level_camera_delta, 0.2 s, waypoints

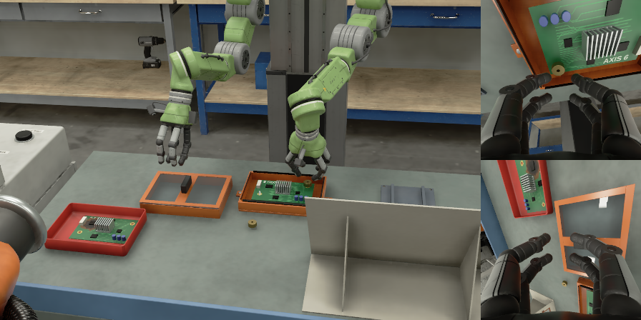R -222 780 1361, -19 88 -43, 28 47 84, 29, tips 19 -23 147, 18 22 146, -18 22 146, -18 -22 146. L 144 851 1394, 6 94 33, -92 -8 39, 29, tips 18 23 147, 18 -22 146, -18 -22 146, -18 22 147. Base. Camera 917, -3 50 86, 100 5 0

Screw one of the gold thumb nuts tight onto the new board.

R500500500500500500501t500501500i500500500m500500500r500500500 L500510500499480491499t500500500i500499500m500499500r500500500 B500500500
